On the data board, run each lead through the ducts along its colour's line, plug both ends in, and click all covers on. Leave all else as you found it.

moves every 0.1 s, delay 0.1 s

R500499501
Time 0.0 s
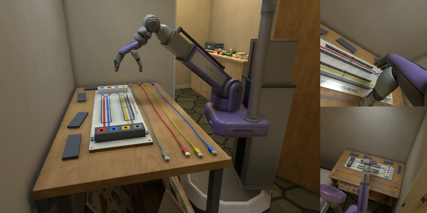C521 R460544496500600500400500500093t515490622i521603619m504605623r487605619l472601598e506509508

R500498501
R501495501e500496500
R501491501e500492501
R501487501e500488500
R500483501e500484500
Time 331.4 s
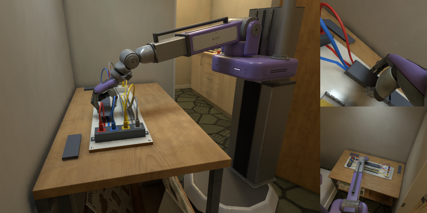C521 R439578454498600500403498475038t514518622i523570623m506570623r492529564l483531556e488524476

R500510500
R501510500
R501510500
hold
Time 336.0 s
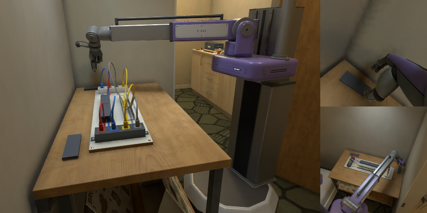C521 R397559569499600500472500596057t515512622i524583623m506583623r491531578l482532570e434505542

R500538499
R500526499
R501515500
R501505500
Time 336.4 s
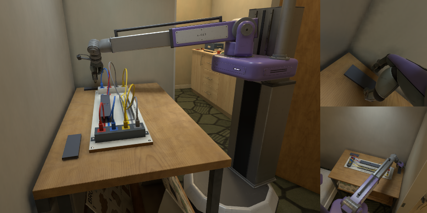C521 R397573569499600500471500596057t515512622i524583623m506583623r491531578l482532570e434520542

hold
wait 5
R501504500
R501510500
R500515500501501500500
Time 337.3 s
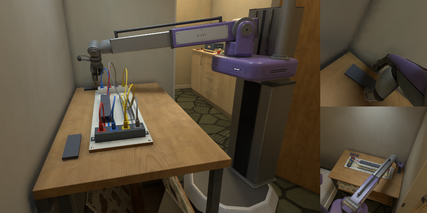C521 R397575569499600500471500596057t515512622i524583623m506583623r491531578l482532570e434522542

R500516500
R501514500
R501512500
R501509500
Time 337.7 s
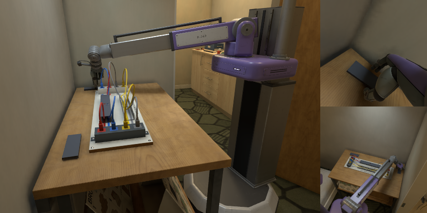C521 R397581569499600501472499596057t515512622i524583623m506583623r491531578l482532570e433528541

R501507500
hold
hold
hold
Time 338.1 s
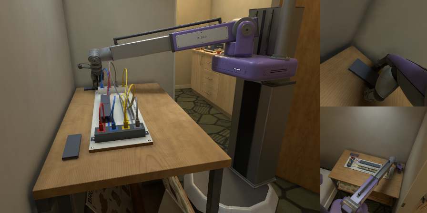C521 R397585569499600501472499596057t515512622i524583623m506583623r491531578l482532570e433530541

Rt500502501i500498500m500497500
Rt500504501i500496500m500495500
Rt500504500m500495500
Rt500504500i500496500m500494500
Rt500504500i500496500m500494500
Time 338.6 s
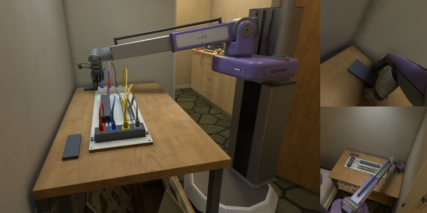C521 R397585568499600501472499596051t515513622i524579623m506579623r491531578l482532570e433530541

Ri500496500m500494500
Rt500504500i500495500m500494500
Rt500504500i500494500m500494500
Rt500505500i500494500m500494500
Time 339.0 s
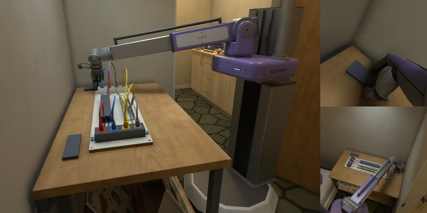C521 R397585568499600501472499596044t515515622i524574623m506572623r491531578l482532570e433530541

Rt500501500i500494500m500499500
Rt500502499i500497500m500498499
Rt500512498i499495499m500493498r500500498l501500499
Rt501523495i498490498m500488496r500499496l501499497
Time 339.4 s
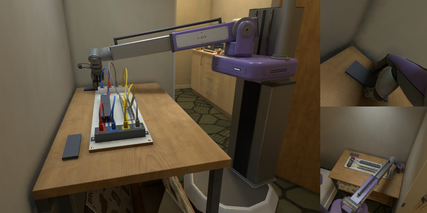C521 R397585569499600501472499596042t515514622i524570623m506570623r491531578l482532570e433530541

Rt502531491i498486496m499485494l502499496
Ri498487497r500499496l502499496
Rt503531491i499486497m499485494r500499496l502500496
Rr500499496l501499496
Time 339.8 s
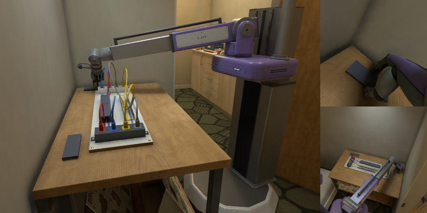C521 R397585568499600501472499596038t515516622i523569623m506569623r492530574l483531566e433530541

Rr500499496l501499496
Rr500499496l500499496
R500499500
R500497500r500499496l500500497
R501490500r500499496
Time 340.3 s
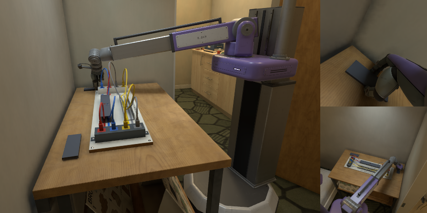C521 R397585569499600501472499596038t515516622i524569623m506569623r492529570l483530560e433530541

R501479501
R502467501r500500496l500501499
R502456500
R502446500
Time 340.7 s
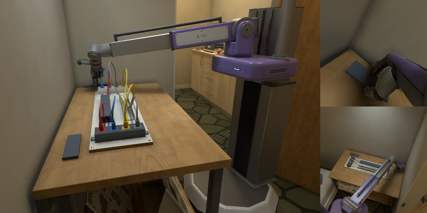C521 R397577569499600501472499596038t516516622i524569623m506569623r492528566l483530558e433524541

R502442500
R502443501
R502443500
R505445495499498500500
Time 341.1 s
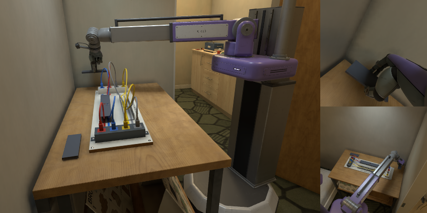C521 R397555569499600501472499596038t516516622i524569623m506569623r492528565l483531557e434504541

R509449485499494500500
R515460473498489501500
R519476462497485502500
R522489456496482502500
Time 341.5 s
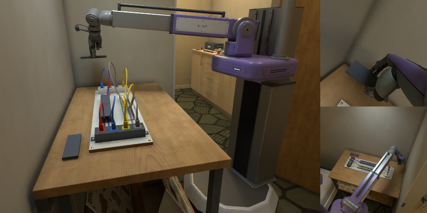C521 R401534563499600499464500593038t516516622i524569623m506569623r492528565l483531557e440486538

R523496453496481502500
R523498454496481502500
R523500454496481502500
R523500454496481502500
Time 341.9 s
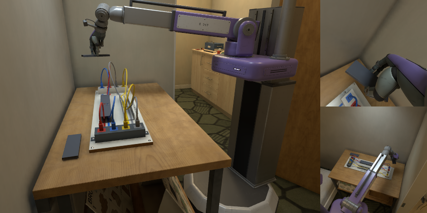C521 R409531544497600494441503581038t516516622i524569623m506569623r492528565l483531557e455484528

R523500453496481502500
R522499454495481502500
R522499454495481502500
R522500453495481502500
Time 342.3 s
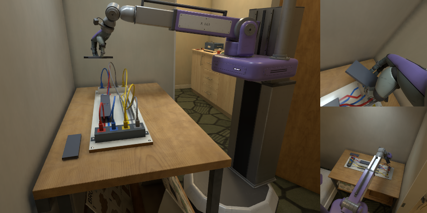C521 R419531524496599488422505562038t516516622i524569623m506569623r492528565l483531557e469484519

R522500454496481502500t501530492i498485497m500485495r500501498
R522500454496481502500
R523501454495481502500
R523505456495481502500
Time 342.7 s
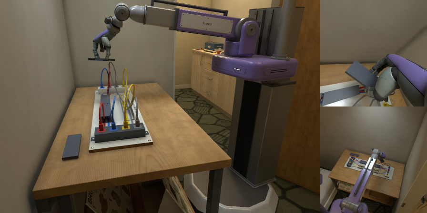C521 R428532504497598482408505538038t515516622i524569623m507569623r492529564l483531557e481485511

R525509456496481502500
R526515458496481502500t504530491
R529521460495481502500
R530526463495481501500
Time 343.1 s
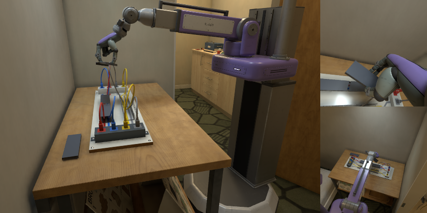C521 R438535485500597477401503512038t514516622i524569623m507570623r492529564l483531557e490489504

R531530466496482501500
R530534469496484501500
R529537472496485501500
R525539479497488501500
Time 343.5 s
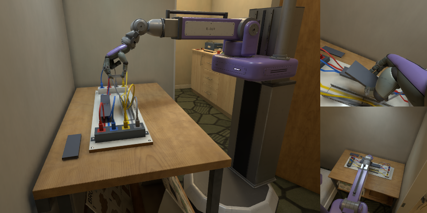C521 R451547470504596472401500486038t515516622i524569623m507569623r492529564l483531557e499500500

R518539490
R511533499499498500500t505530491
R506523502
R503512502
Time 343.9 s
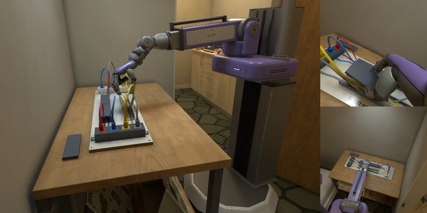C521 R459563465506595470403499475038t515516622i524569623m507569623r492529564l483531557e505514499

R501504501
hold
hold
Rt501530491
hold
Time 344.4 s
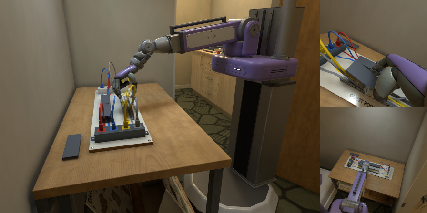C521 R459566465507595470403499475038t517516622i524570623m507569623r492529564l483531557e505516499

hold
hold
hold
R500504502499499501500
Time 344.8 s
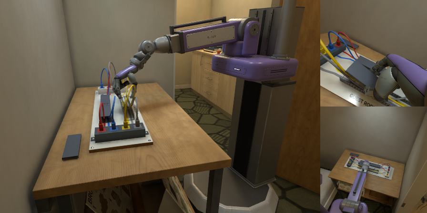C521 R459566465507595470403499475038t516516622i524570623m507569623r492529564l483531557e505516499

R500509503499498502500
R500511503
R500510503
R498508506499500500500
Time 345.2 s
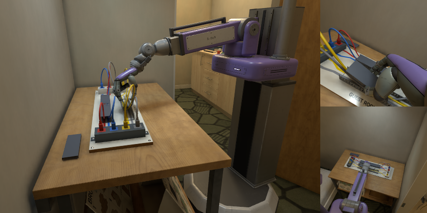C521 R459569465506595469404497473038t516516622i524570623m507569623r492529564l483531557e505519500

R497506510
R497503514500500500500
R498501517501500500500
R497501520502500501500
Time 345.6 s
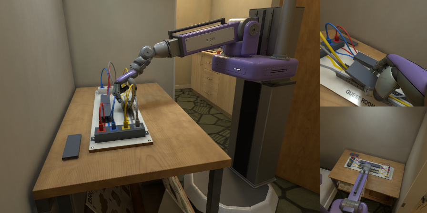C521 R458572469506595469404497473038t516516622i524570623m507569623r492529564l483531557e504522503

R495501521
R494501523502500500500
R494501524502500500500
R494501524502500501500
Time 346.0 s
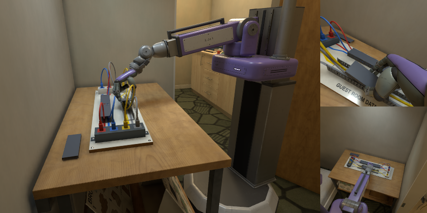C521 R456573477505595471404497473038t516516622i524570623m507569623r492529564l483531557e503522509

R494501523503500501500
R495502523503500501500
R495502523503500501500
R495502521503500501500
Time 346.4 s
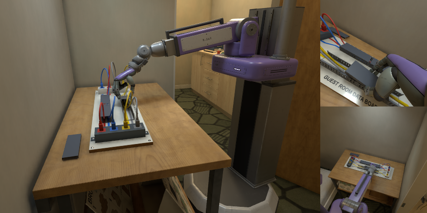C521 R454574487504597474404497473038t516516622i524570623m507569623r492529564l483531557e501522515

R495502518504500501500
R497502515504500501500
R498502512503500501500
R498502509503500500500
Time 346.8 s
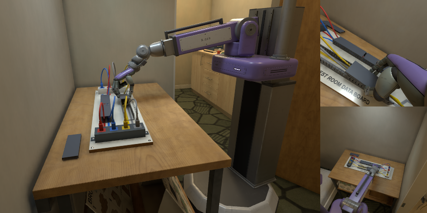C521 R452575495503598479404497473038t516516622i524570623m507569623r492529564l483531557e500522520

R498501506503500500500
R500501502506500502500
R501502499509500503500
R501503498510500503500
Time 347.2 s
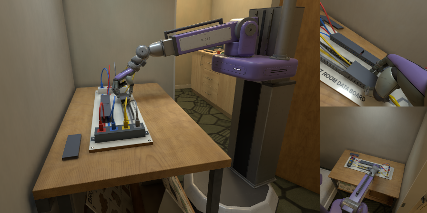C521 R451576497502599484404497472038t517516622i524570623m507569623r492529564l483531557e500522520

R501502498510500502500
R501501499507500501500
R501500500504500501500
hold
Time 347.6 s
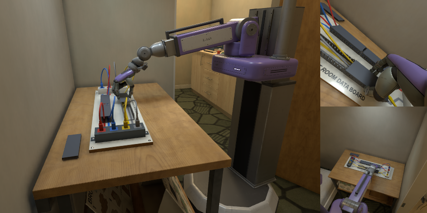C521 R451577497499600497404498472038t517516622i524570623m507569623r492529564l483531557e501522514

hold
hold
R500503501t503539486i497479494m498479491
R500505501t503541484i497478493m498478490
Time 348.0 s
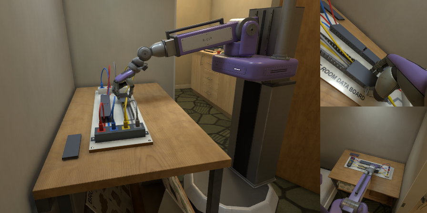C521 R451577497498600499404498472038t517516622i524570623m507569623r492529564l483531557e502522514

R501507501t503542484
R501509501m499478491
R500510501
R500511501
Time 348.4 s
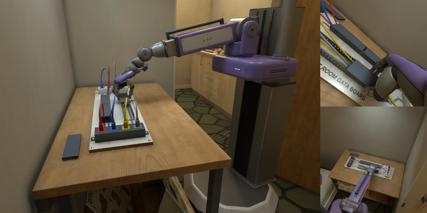C521 R451578496498600499404497472037t516517622i524570623m506569623r492529564l483531557e502523514

hold
hold
hold
R500511501t503542483i497478494m500478490
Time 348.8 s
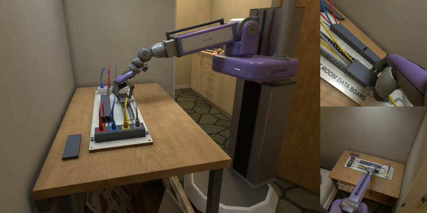C521 R451578496498600499404497472037t516517622i524569623m506569623r492529564l483531557e502523514

R500513501
Rt503543483
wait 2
R501506500t501523494i498489497m498488496r500500499
R501501500t500501500i500501500m500501500r500500499
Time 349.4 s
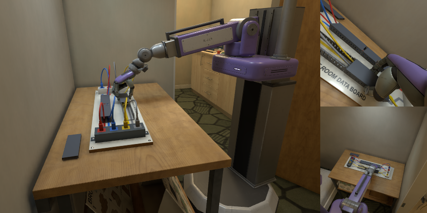C521 R451578497497600498404497472037t517517622i524569623m509569622r492529564l483531557e501524514

R500499500t500499500r499500500
R500497501r499500500
Rt500500499i500501500m501500500r500500499
R501498500t500500499m500501500r500500499
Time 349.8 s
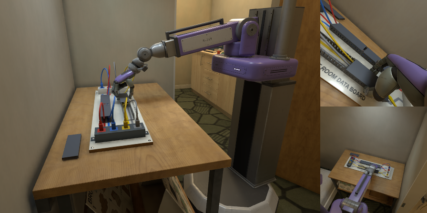C521 R451578497498600499404498472042t517514622i525572623m508571623r492529565l483531557e502523514

Rt500496499i500505500m500505500r500500501
R500497500t499494500i500508500m499511500r500500505l499501504
R500491501t498495500i499510500m498512500r500499506l500500506
R500484499t498500501m498507500r499501509l500500510
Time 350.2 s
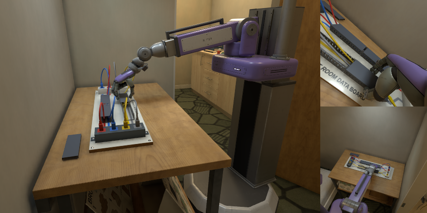C521 R451577496498600499404498472050t517511621i525576623m509576623r492529566l483531558e502522514

R500474490r499502508l500501507
R498467480r500501504
R494463471t500502500r500501503l500501502
R490463465r500501502l500500504
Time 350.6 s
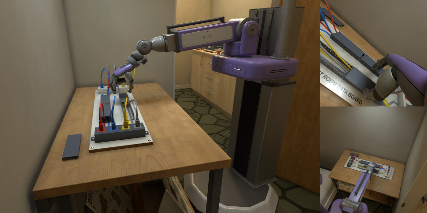C521 R451568492498600499404498472057t515511622i524583623m507583623r491530576l482532567e502515510

R482468462l500500504
R474474462500500500500
R467481462
R464486462500501500500
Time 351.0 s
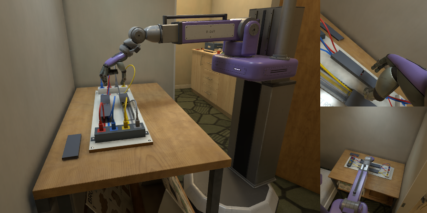C521 R444554477498600499404498472056t515512622i524583623m507583623r491531578l482532570e494504497

R462488463
R463488462
R467489459
R473490455
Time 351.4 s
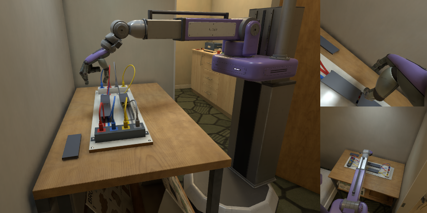C521 R428549461499600500404499473056t515512622i524583623m507583623r491531578l482532570e478499482

R481491451500500500500
R489493449
R498496448
R505497447
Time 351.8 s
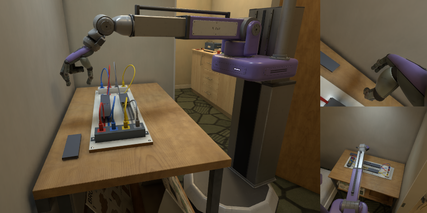C521 R419546441500600500404500473056t515512622i524583623m507583623r491531578l482532570e468496464

R510498448
R512499447
R513500448
R513502450
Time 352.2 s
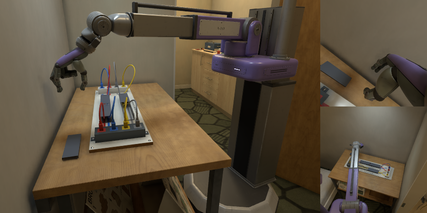C521 R422545418499600500404499473056t515512622i524583623m507583623r491531578l482532570e469496444

R511513454
R508526462
R504539476
R502547490
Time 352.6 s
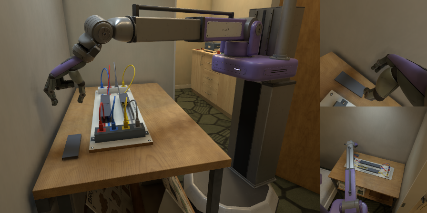C521 R427551399499600501404499473056t515512622i524583623m507583623r491531578l482532570e472501426

R500546499
R499539501
R499526501
R500514501
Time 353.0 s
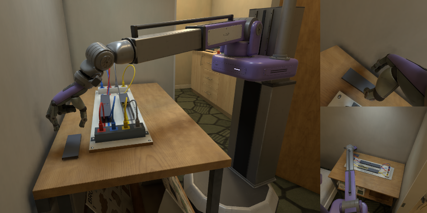C521 R427570396499600500404499473056t515512622i524583623m507583623r491531578l482532570e472517423

R501505502
hold
hold
hold
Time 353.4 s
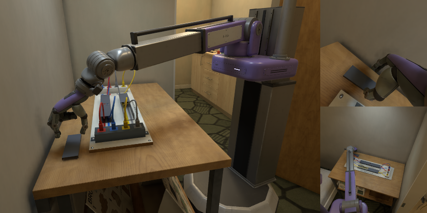C521 R427574396499600500404499473056t515512622i524583623m507583623r491531578l482532570e472521423

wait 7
R500504502
R499509502
R499514502
R500516501
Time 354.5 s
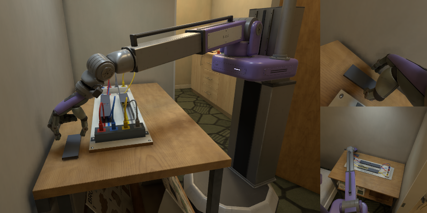C521 R426577396499600500404499473056t515512622i524583623m507583623r491531578l482532570e471523423

R500515501499501500500
R500512501
R501509502
R501507502
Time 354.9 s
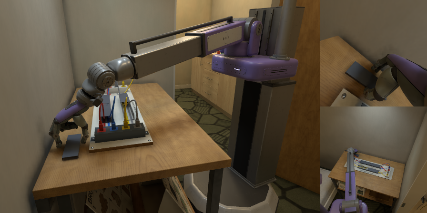C521 R426583396499600499403499474056t515512622i524583623m507583623r491531578l482532570e471528423

hold
R500500501
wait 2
Rt500504500i500496500m500496500
R500499501t500505500i500494500m500495500
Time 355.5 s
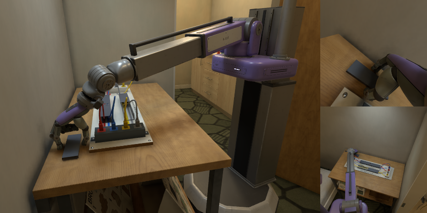C521 R426585396500600499403499474056t515512622i524583623m507583623r491531578l482532570e471530423

Rm500495500
Ri500495500m500495500
Ri500495500m500495500
Rt500503500i500495500m500495500
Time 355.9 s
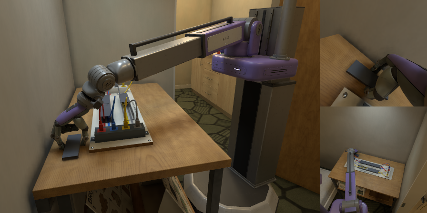C521 R426585396500600499403499474047t515515622i524576623m507577623r491531578l482532570e471530423

Rt500503500i500495500m500495500
Rt500504500i500495500m500495500
Rt500500499i500495500m500495500
Rt500506499i500498500m500497499
Rt501518497i499494499m499493498r500499496l501500498
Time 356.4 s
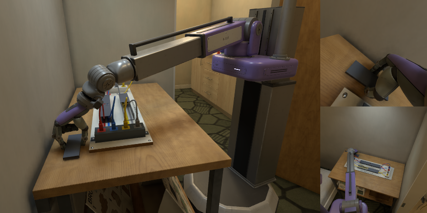C521 R426585396500600499403499474041t515515622i524571623m507571623r491531578l482532570e471530423

Rt502529493i499489498m499489496l502499496
Rt503530491i499487497m499488495r500499496
Rt503530491i499485497m500485495r500499496l502499496
Ri498484497r500499496l501499496
Rr500499496
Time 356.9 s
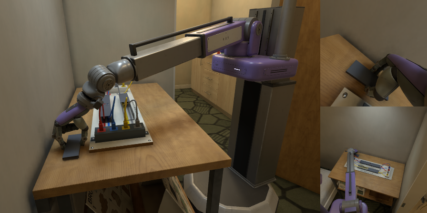C521 R426585396499600499403499474038t515518622i524571623m506571623r492530574l483531566e471530423

Rr500499496l501499496
R501497501i498484496r500499496l501500496
R501495501
R501489501r500499496
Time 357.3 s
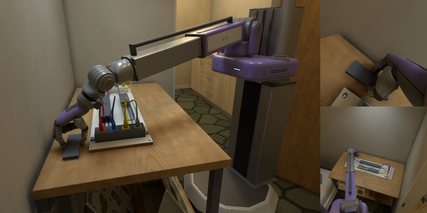C521 R426585396499600499403499474038t515518622i524571623m507571623r492529570l484530561e471530423

R501480502r500499496l500501498
R501468502
R502456502
R502448503r500500497
